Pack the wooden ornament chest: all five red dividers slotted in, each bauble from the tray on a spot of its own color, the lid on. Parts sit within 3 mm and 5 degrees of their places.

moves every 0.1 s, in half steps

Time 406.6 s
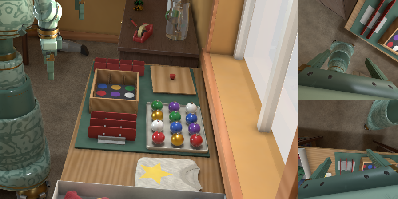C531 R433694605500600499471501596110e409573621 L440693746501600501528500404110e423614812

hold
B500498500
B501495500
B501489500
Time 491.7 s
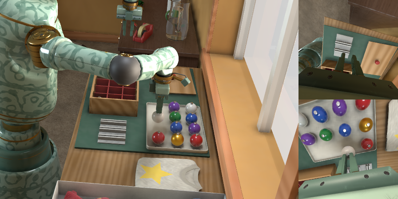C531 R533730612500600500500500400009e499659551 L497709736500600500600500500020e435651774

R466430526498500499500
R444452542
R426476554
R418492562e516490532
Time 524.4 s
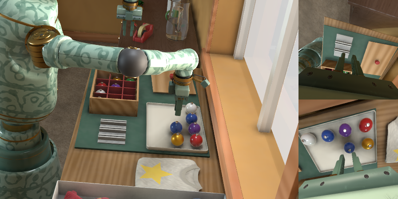C531 R551732612500600500500500400023e504657560 L497709736500600500600500500020e435651774

hold
hold
hold
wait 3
R499502498
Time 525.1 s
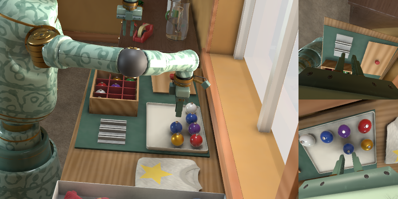C531 R551733611500600500500500400023e504657560 L497709736500600500600500500020e435651774

R499510498
R499520498
R500528500
R500532500
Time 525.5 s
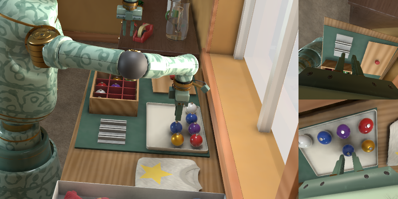C531 R551737611500600500500500400023e504660561 L497709736500600500600500500020e435651774

R498532499
R498524499
R500514500
hold
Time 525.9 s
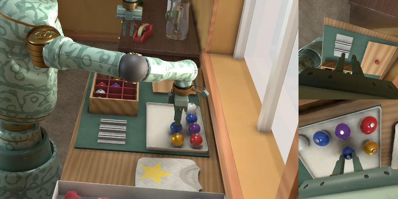C531 R551742611500600500500500400023e505662561 L497709736500600500600500500020e435651774

hold
R498500499500500500484
hold
hold
hold
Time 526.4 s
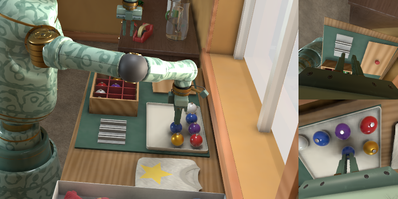C531 R551742611500600500500500400009e505662561 L497709736500600500600500500020e435651774

hold
hold
R501488498
R500472500
R498444501
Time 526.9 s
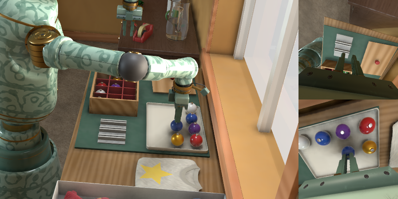C531 R551738611500600500500500400009e505661561 L498709736500600500600500500020e435651774

R495424503
R484420514
R469430529
R449452548
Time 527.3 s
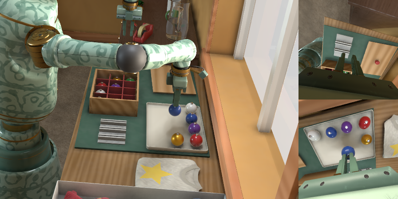C531 R547723615501600500500500400009e503653560 L497709736500600500600500500020e435651774

R434474562
R425490572
R423496574e510490532
R422500576e512492539
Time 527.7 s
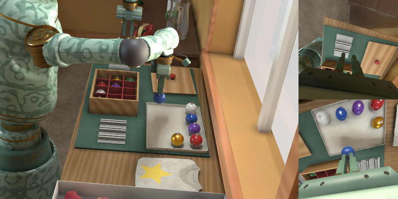C531 R532721631501600500500500400009e504651565 L497709736500600500600500500020e435651774

R422500576e513494548
R420500575e514496554
R420498575
R420500575
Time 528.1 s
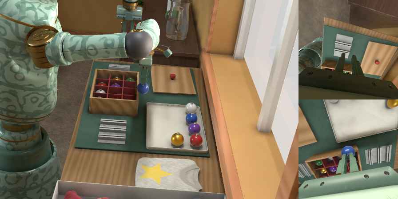C531 R515721647501600500500500400009e507649576 L497709736500600500600500500020e435651774

R423500574
R422500576
R422500576
R422498576
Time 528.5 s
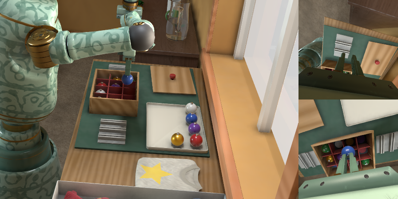C531 R499721664500600500500500400009e509650592 L497709736500600500600500500020e435651774

R423498574
R423500574
R423500574
R428502569
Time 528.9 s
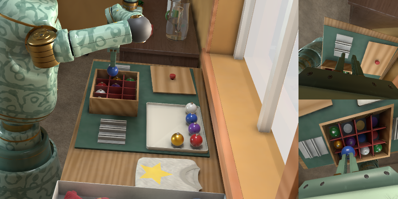C531 R483721680500600499500499400009e507651612 L497709736500600500600500500020e435651774

R437506561
R454512543
R470514527
R487508511
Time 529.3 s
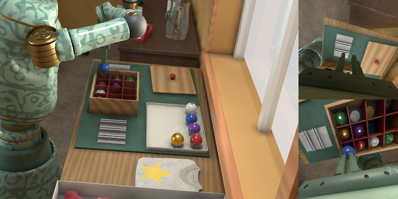C531 R475724689500600500500500400009e503653624 L497709736500600500600500500020e435651774

hold
R500500500
hold
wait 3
R500504500
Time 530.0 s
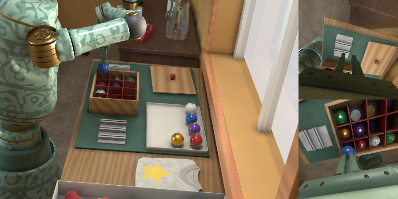C531 R475724689500600500500500400009e503654624 L497709736500600500600500500020e435651774

R500510500
R500522500
R500534500
R500546500
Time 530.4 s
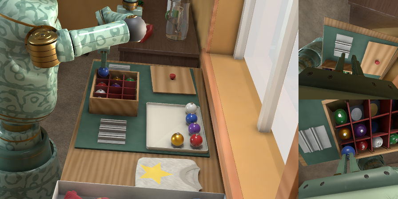C531 R475729689500600500500500400009e503657625 L497709736500600500600500500020e435651774

R498552499
R499550498
R498540499
R500528500
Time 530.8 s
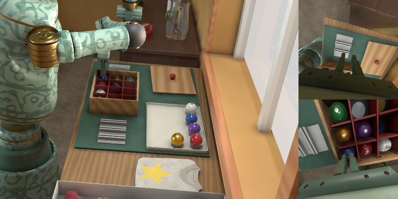C531 R475740689500600500500500400009e503663626 L497709736500600500600500500020e435651774

R500516500500502500510
hold
hold
hold
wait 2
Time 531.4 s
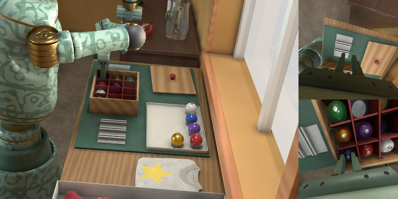C531 R475741689500600500499500400019e503664626 L497709736500600500600500500020e435651774

R498486499
R501470498
R504454493
R511446482
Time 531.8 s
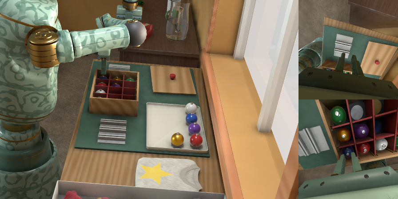C531 R476734688500600500499500400019e503661625 L497709736500600500600500500020e435651774

R530460461
R548478441500498500504
R561492424
R570498416500500500500
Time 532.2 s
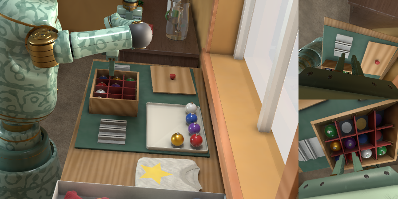C531 R486730675500600500500500400023e508656611 L497709736500600500600500500020e435651774

R573500413
R571500410
R571498412
R573500411e495486407
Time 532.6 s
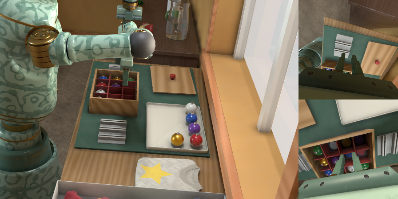C531 R501730655500600501500501400023e510655589 L497709736500600500600500500020e435651774

R573500411
R573498411
R571498412
R573498413
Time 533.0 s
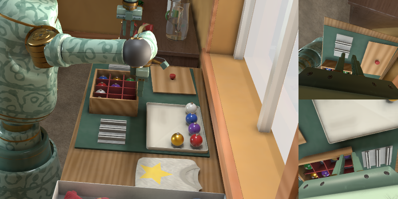C531 R517730636500600501500501400023e507653570 L497709736500600500600500500020e435651774

R573500413
R573498411
R571498410
R571498412
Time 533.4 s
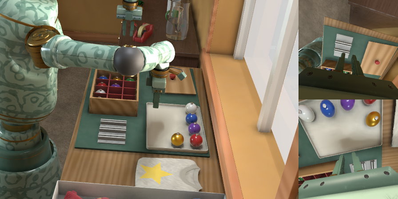C531 R532730617500600500500500400023e501654556 L497709736500600500600500500020e435651774

R573500413
R572500415
R569500418e487498480
R561502426
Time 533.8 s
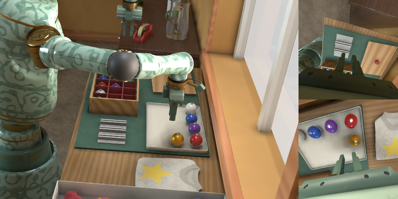C531 R546730598500600500500500400023e498655549 L497709736500600500600500500020e435651774

R546508447
R528516466
R513512485
hold
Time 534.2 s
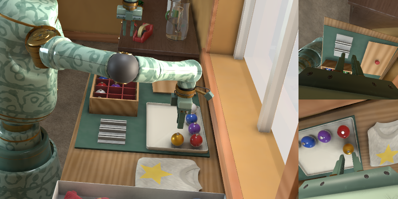C531 R552733592500600500500500400023e498657549 L497709736500600500600500500020e435651774

hold
hold
hold
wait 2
R498504499
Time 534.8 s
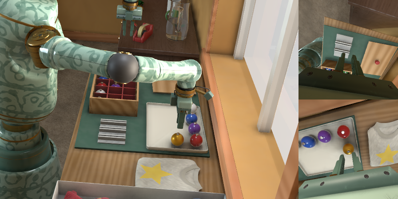C531 R552733592500600500500500400023e498657549 L497709736500600500600500500020e435651774

R498510499
R498520499
R498528499
R498532499
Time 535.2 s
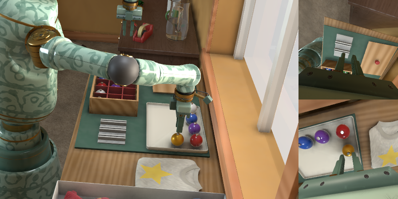C531 R551738592500600500500500400023e498659549 L497709736500600500600500500020e435651774

R500532500
R500524500
R500514500
R500504500
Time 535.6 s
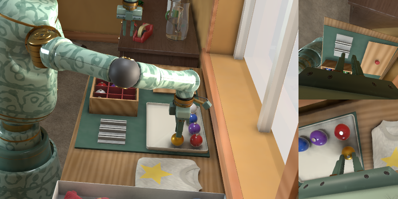C531 R551742592500600500500500400023e499661550 L497709736500600500600500500020e435651774

hold
R498500499
R498500499501500498484
hold
hold
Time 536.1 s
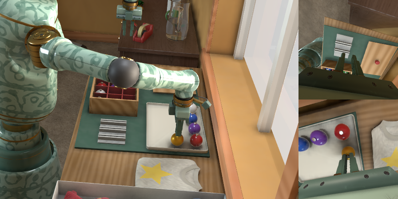C531 R551742592501600500500500400009e498661549 L497709736500600500600500500020e435651774

hold
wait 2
R500488500
R498470499
R498440501
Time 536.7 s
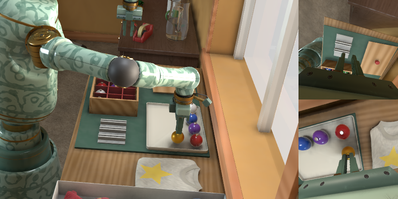C531 R551739592501600500500500400009e498660549 L498709736500600500600500500020e435651774

R494418507
R483416522
R467432543
R452458565
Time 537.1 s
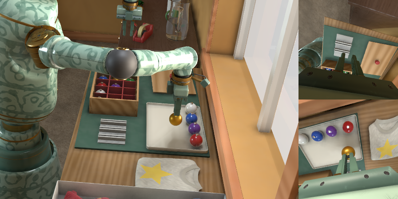C531 R547722598501600500500500400009e496653548 L497709736500600500600500500020e435651774

R440482581e511478526
R433496589
R432498591
R432500593
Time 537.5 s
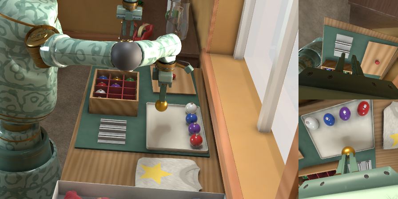C531 R533721618501600500500500400009e499649555 L497709736500600500600500500020e435651774

R432500593
R430500592
R430500592
R432500593
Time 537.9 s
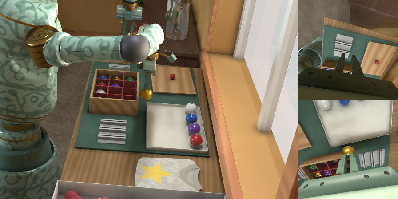C531 R519721638501600500500500400009e505649567 L497709736500600500600500500020e435651774

R432500591
R435504588e514496581
R442508579
R459512557
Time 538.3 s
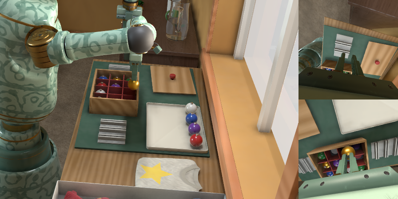C531 R507722656501600500500500400009e508648585 L497709736500600500600500500020e435651774

R473512536
R487508515
hold
hold
hold
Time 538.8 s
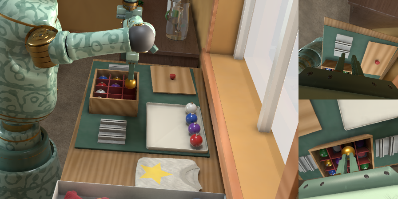C531 R505724659501600500500500400009e509650590 L497709736500600500600500500020e435651774

hold
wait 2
R500504500499498502500
R500512500
R500524500499500502500
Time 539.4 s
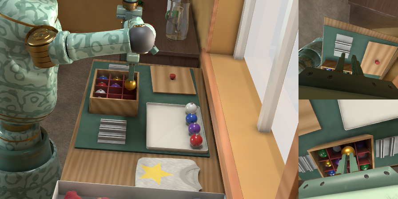C531 R505726659500600500501500400009e509651590 L497709736500600500600500500020e435651774

R500534500
R500544500
R498550499
R498548499
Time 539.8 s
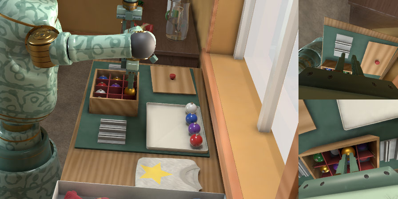C531 R505736659499600500500500400009e510656591 L497709736500600500600500500020e435651774

R498540499
R498528499
R498516499500500500510
hold
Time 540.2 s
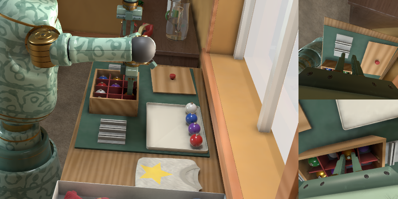C531 R505741659499600500501500400019e511660592 L497709736500600500600500500020e435651774

R500500500
hold
hold
hold
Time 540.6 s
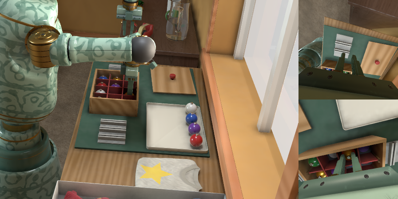C531 R505741659499600500501500400019e511660592 L497709736500600500600500500020e435651774

hold
R498486499
R501468498
R509452498501500498500
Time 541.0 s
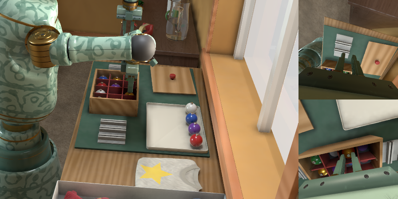C531 R505737659499600500500500400019e511659592 L497709736500600500600500500020e435651774

R522444496
R548458493499500498500
R576480488499500496504
R598494484500500494500
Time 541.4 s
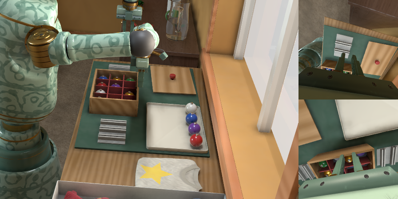C531 R518730657502600500501500400023e510654589 L497709736500600500600500500020e435651774

R611498484500500492500
R617500483500500492500
R617500483500500492500
R617500483500500492500
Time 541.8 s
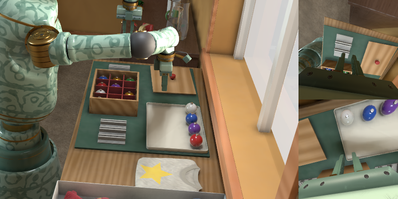C531 R539730653506600500500500400023e510655589 L497709736500600500600500500020e435651774

R615500483500500492500
R611504484500500492500
R599506487502500492500
R574512490
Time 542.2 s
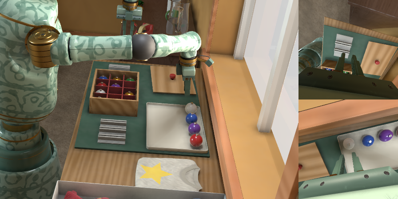C531 R565731649511599500500500400023e511660596 L497709736500600500600500500020e435651774

R545512494499500496500
R520508497499500496500
hold
R500500500
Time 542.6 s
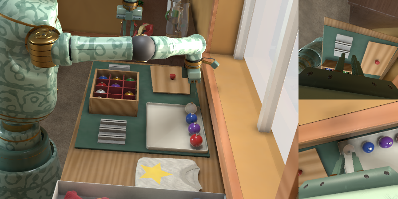C531 R568732648512599500500500400023e511663599 L497709736500600500600500500020e435651774

hold
hold
hold
hold
R501508498
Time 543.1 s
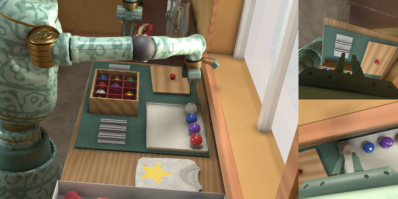C531 R569733648513599500501500400023e511663600 L497709736500600500600500500020e435651774

R501518496501502498500
R501532496
R499540498
R498536499
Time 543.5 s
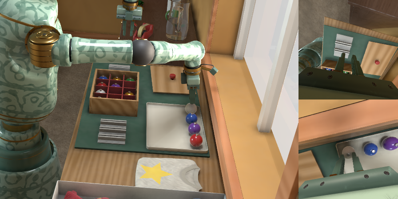C531 R569740648513599500500500400023e511667600 L497709736500600500600500500020e435651774

R500522500
R500510500
hold
hold
R498498499500500500484
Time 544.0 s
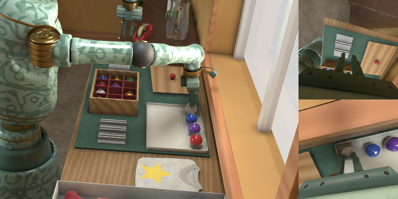C531 R569742648513599500500500400023e511669600 L497709736500600500600500500020e435651774

hold
hold
hold
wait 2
R500486500
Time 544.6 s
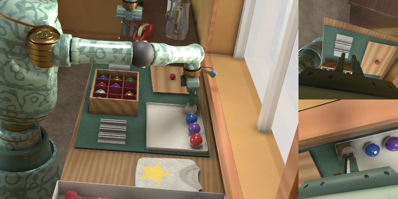C531 R569742648513599500500500400009e511668600 L497709736500600500600500500020e435651774

R500468500
R498440499
R491420502
R473416509
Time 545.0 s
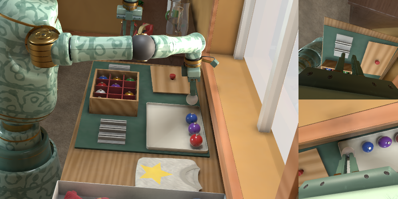C531 R568731648514599500500500400009e511661598 L497709736500600500600500500020e435651774

R449432517
R423458528
R405480535
R395494539
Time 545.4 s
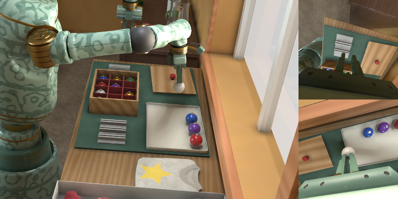C531 R551721655514599500500500400009e510652593 L497709736500600500600500500020e435651774

R391498540
R390500542499500502500e494478513
R391500540
R391500540
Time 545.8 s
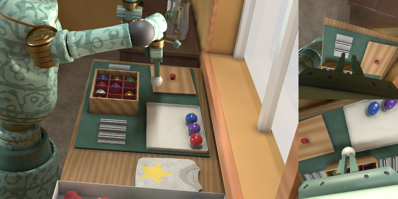C531 R529721664514599500500500400009e509648595 L497709736500600500600500500020e435651774

R393502540
R397504539
R409506534
R433512524
